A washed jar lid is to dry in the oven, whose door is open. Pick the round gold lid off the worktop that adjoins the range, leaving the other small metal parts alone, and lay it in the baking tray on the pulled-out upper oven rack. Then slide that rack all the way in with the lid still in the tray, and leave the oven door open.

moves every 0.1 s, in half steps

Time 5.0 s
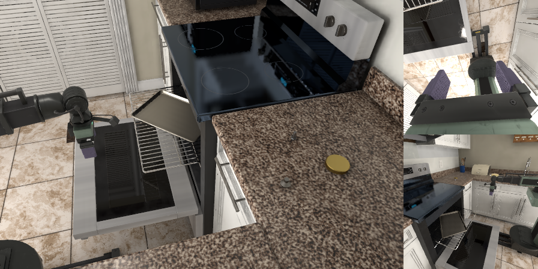C543 R403693444500600500526500403094e380645435

hold
R522500501501500496500
R556500505504500491500
R584500505505500486500
R596498505506500482500
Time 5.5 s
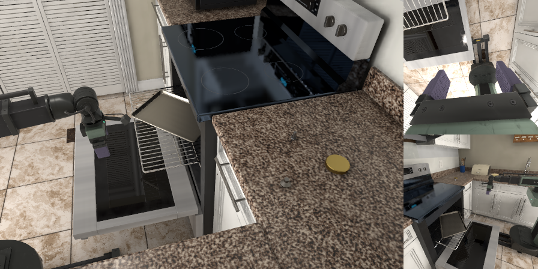C543 R417693445508600503526501403094e388645435

R602496504507500480500
R604494501507500480500
R604494498504500481500
R604492495504500481500
R602490494506500479500
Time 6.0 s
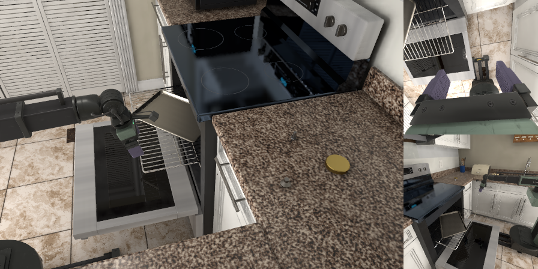C543 R446692445525596508526501404094e408645433

R602490491504500478500
R590490490502500481500
R574492491502500484500
R549492492503500490500
R521496496
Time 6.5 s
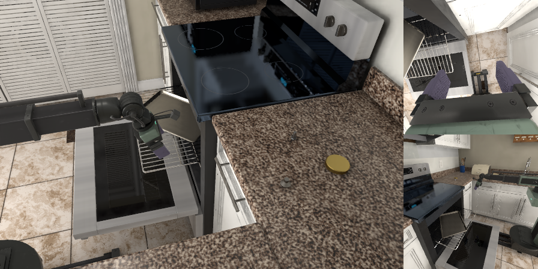C543 R465690442537592510526500404094e423645431

hold
hold
hold
R500494500
R500480500e499482502
R500466500e499466502
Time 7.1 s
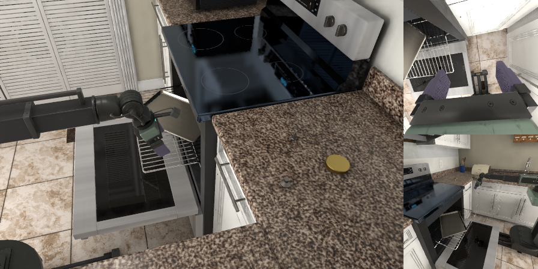C543 R465687442538592510526500404094e423643431

R500460500e499460502
R500464500e499464502
R500476500e499476502
hold
hold
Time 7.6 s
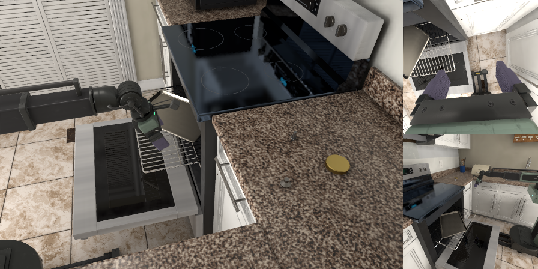C543 R465680442538592510526500404094e423635431

hold
hold
hold
B509500496
B523500490
B537500484
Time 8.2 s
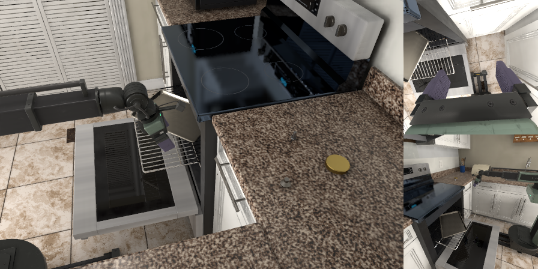C543 R473680440538592510524500403094e427635430

B543501481
B540501483
B528501488
hold
B500500499
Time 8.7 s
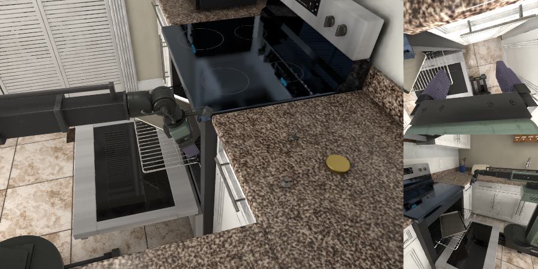C543 R489680435538592508520500402094e446635426

B499500500
B502500499
B504500499
B505500498
B506500497
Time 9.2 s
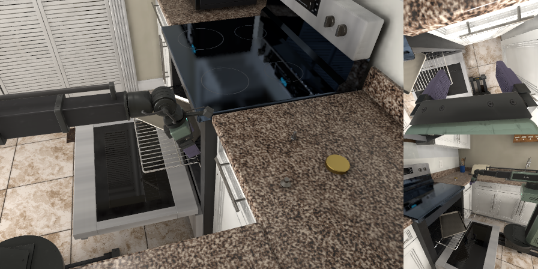C543 R491680434538592508520500402094e447635426

B506501497
B507501497
B508500497
B509500496
B509501496
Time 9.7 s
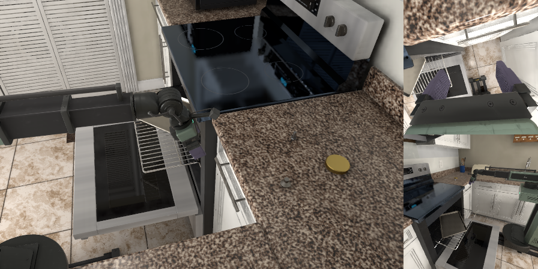C543 R495680433538592507518500402094e452635425

B509501496
B510501496
R500500500 B510501496
B510501495
B510501495
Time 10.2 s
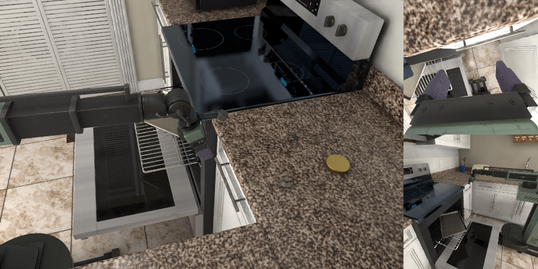C543 R501680431538592507516500401094e457635424

B510501495
B510501496
B510501496
B510501496
B510501496
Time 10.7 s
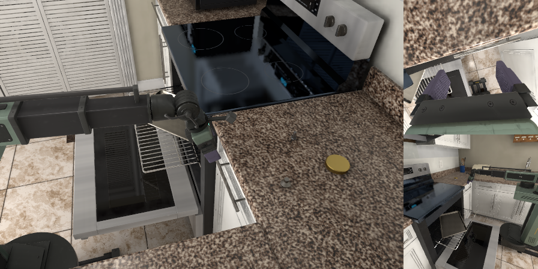C543 R507680429539592506515500401094e463635422

B509501496
B508501496
B507501497
B507501497
B506501497
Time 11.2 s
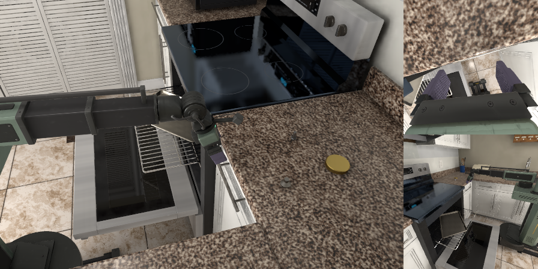C543 R512680427539592505514500401094e468635422

B505500498
B504500498
B503501498
B502501499
hold
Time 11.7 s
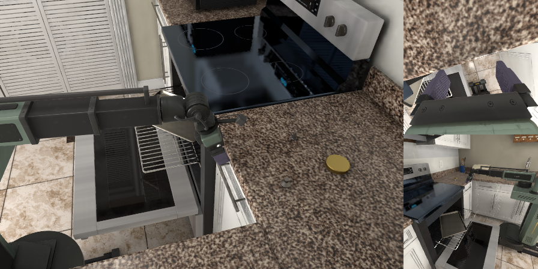C543 R514680427539592505513500401094e470635421

hold
B501500500
B502500499
B503500498
B504501498
B504501499
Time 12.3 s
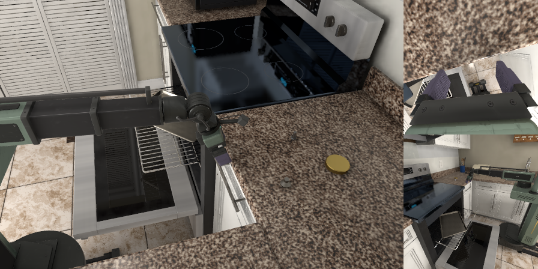C543 R515680426539592505513500401094e471635421

B504500498
B505500498
B505501498
B504501498
B504500498
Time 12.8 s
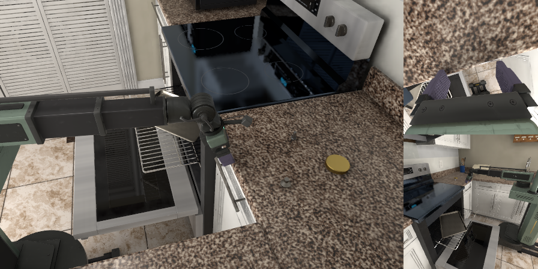C543 R518680425539592505512500401094e474635420

B504501498
hold
B502500499
hold
hold
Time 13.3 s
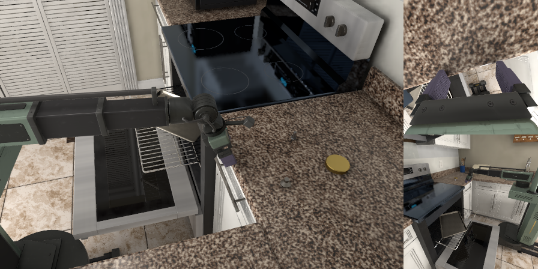C543 R519680425539592505512500401094e475635420

hold
R500500500
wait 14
R500498500
R500486500e500486500
R500470500e500470500
R500456500e498460499
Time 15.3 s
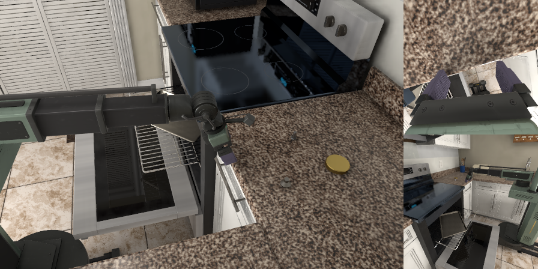C543 R519677425539592505511500401094e475632420

R500452500e498456499
R500456500e500456500
R500468500e501468498
hold
hold
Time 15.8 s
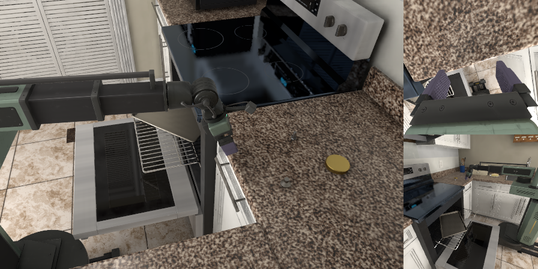C543 R519667425539592505511500401094e475623420

hold
B505501498
B517502492
B532505485
B543508479
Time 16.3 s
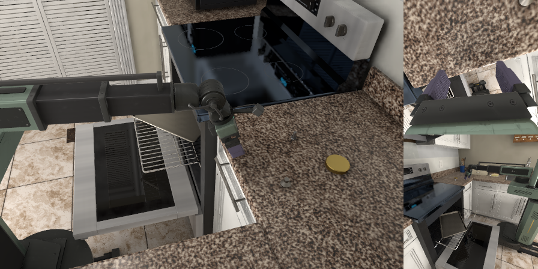C543 R526668421539592504509500400094e482623418

B549508476
R501500498 B549509476
B542510479
B528507485
B510502493
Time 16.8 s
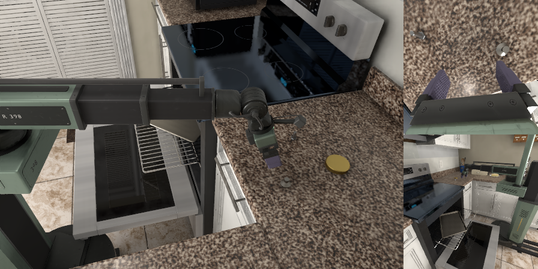C543 R551668412539592501501500400094e506623411

hold
hold
hold
hold
R504500501
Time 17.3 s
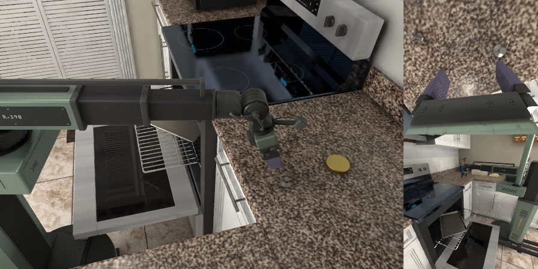C543 R550668411539592500501500400094e506623411

R537498500500500497500
R572496501499500494500
R593496502499500494500
R603496502500500493500
R606494502500500493500
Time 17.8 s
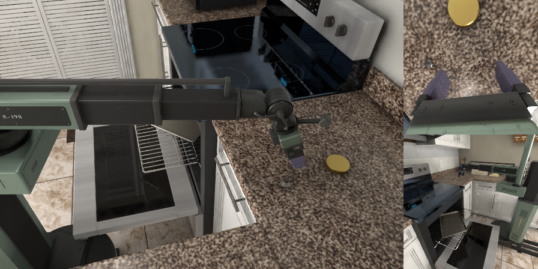C543 R570667411543590500501500400094e524623411

R606494502500500493500
R606494502500500493500
R603494502499500492500
R589494502499500492500
R569494502500500493500
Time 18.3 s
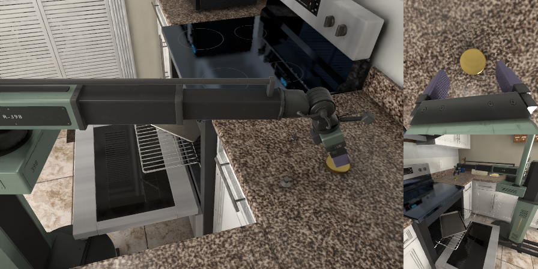C543 R598665412549587500501499400094e549623412

R539496502
hold
hold
hold
R501502498
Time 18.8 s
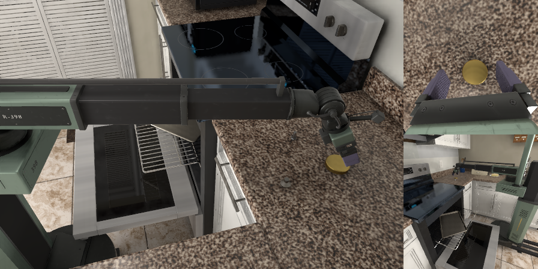C543 R603665412550587500501500400094e553623412

R501510498e500510500
R500526500e500526500
R500542500e500538500
R500548500e502544501
R500546500e500544500
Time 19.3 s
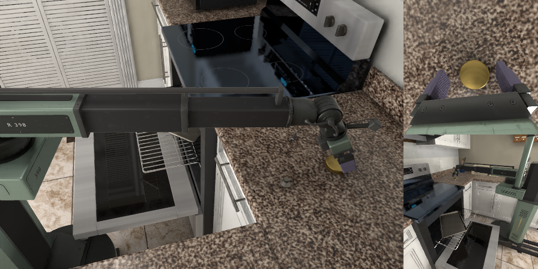C543 R603673412550587500501500400094e554631412

R500534500e499536502
R500518500e499518502
hold
hold
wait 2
R500500500500500500468
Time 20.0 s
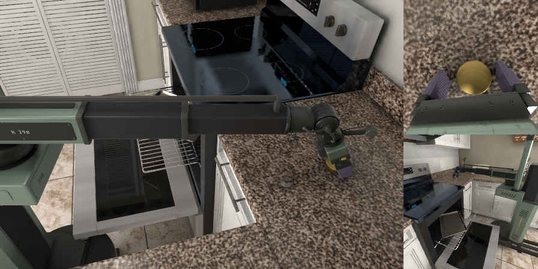C543 R603678412550587500501500400094e553635412

hold
hold
hold
hold
hold
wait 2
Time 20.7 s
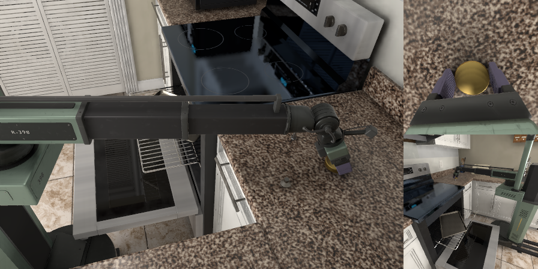C543 R603678412550587500501500400068e553635412

R500496500500500500490
R500484500e500484500
R500468500e500468500
R500456500e497460500
R500452500e497456500
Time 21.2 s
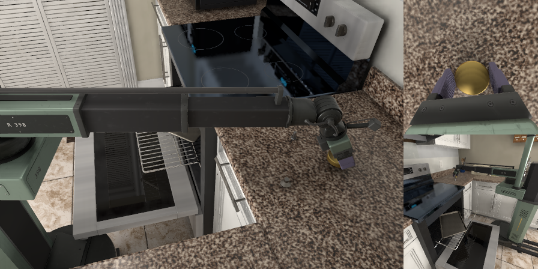C543 R603670412550586500501500400068e553629412

R500456500e499456502
R500466500e500466500
hold
hold
R500502500
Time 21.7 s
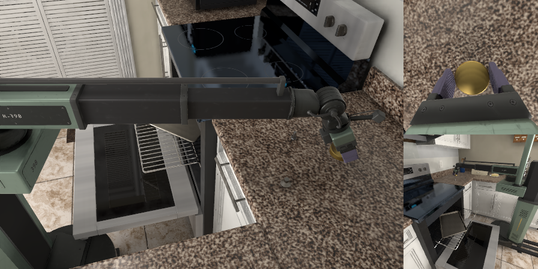C543 R603665412550587500501500400068e553622412

hold
hold
R474500528
R447500558500498500500
R432498571500496500500
R428500576500496500500
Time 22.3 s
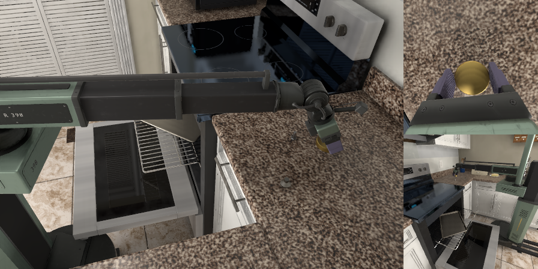C543 R593664422550586501502500400068e544622421

R424500578500496500500
R426500579500496500500
R427500578500496503500
R426502579500496503500
R426500579500496500500
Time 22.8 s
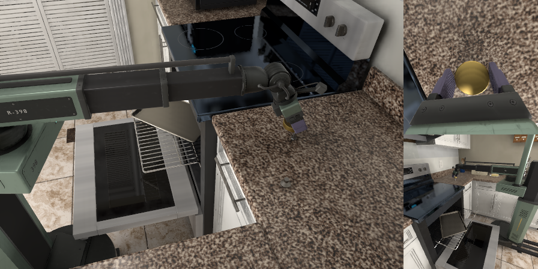C543 R572664444550587502505499400068e523622439

R426500579500496500500
R426500579502496501500
R426500579502496501500
R426500579500496500500
R426500579499494502500
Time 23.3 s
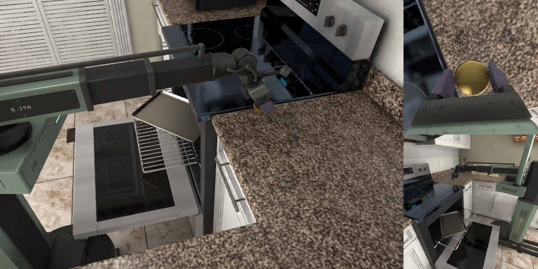C543 R552664467550586504509499400068e503622457

R424502578
R427500578502496501500
R427500578
R426500579500496500500
R426500579500494500500
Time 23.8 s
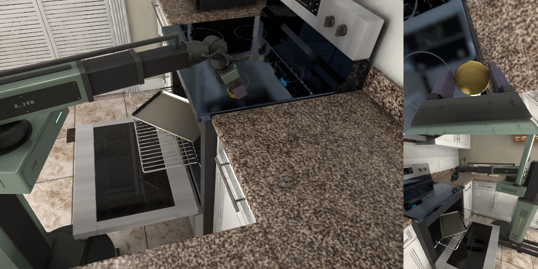C543 R531664489550586506513499401068e484622475

R427500578
R426502579502496501500
R426502579
R427500578500496500500
R427500578500494500500
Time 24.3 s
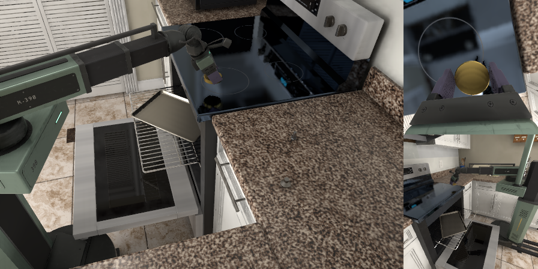C543 R510664511550586508516499401068e466622492

R426502579
R426502579500496503500
R426500579502494501500
R426500579
R427500578500496500500
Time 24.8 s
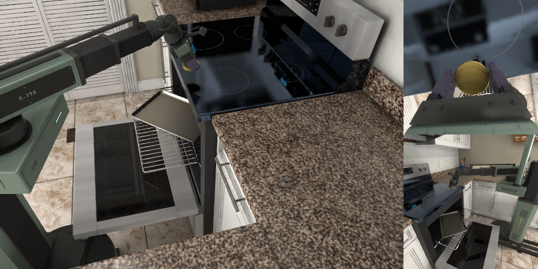C543 R489664533549586510520500402068e448622510

R428502579
R426502579502496501500
R426500579500494503500
R426500579
R428500576500496500500
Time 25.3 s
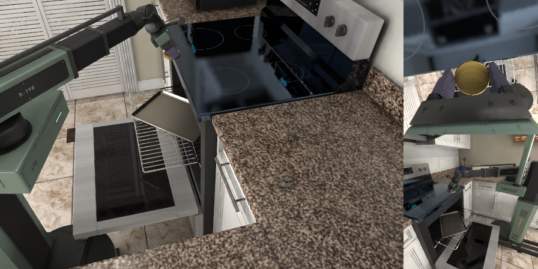C543 R468664556548587511524500403068e432622529

R437502568
R450502553500496500500
R473500530
hold
R500500500
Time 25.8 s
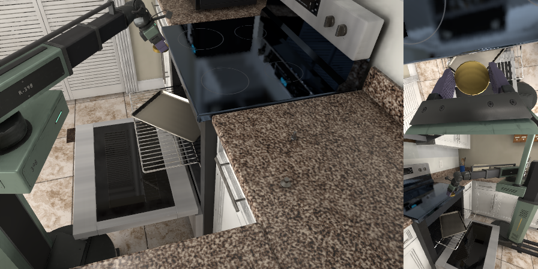C543 R457664567548587512526499403068e423622539

hold
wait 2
R502502501
R500506500
R500514500e500514497
R500520500e501522498
